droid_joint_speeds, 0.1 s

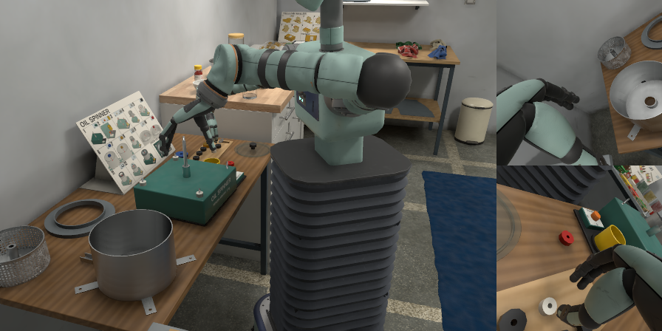R joints 5 67 -6 58 142 -112 -84, 291 -565 812, -1 0 -100, 0 100 0, 30, tips 12 18 104, 20 60 105, 5 61 105. L joints 101 96 -82 123 103 -73 71, 460 289 1145, 0 0 -100, -100 8 0, 81, tips 13 10 103, 18 -89 104, 3 -90 105. Torso joints 286. Base. Camera 521 1125 1501, -20 -88 -43, -97 23 -1

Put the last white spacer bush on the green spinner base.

[0.02, -0.02, 0.00, -0.06, -0.01, -0.01, -0.03, 0.63, 0.000, 0.000, 0.000, 0.000, 0.000, 0.000, 0.000, 0.000, 0.000, 0.00, 0.00, 0.00, 0.01, 0.00, 0.00, 0.01, 0.00, 0.000, 0.000, 0.000, 0.000, 0.000, 0.000, 0.000, 0.000, 0.000, 0.000, 0.000, 0.000, 0.00]
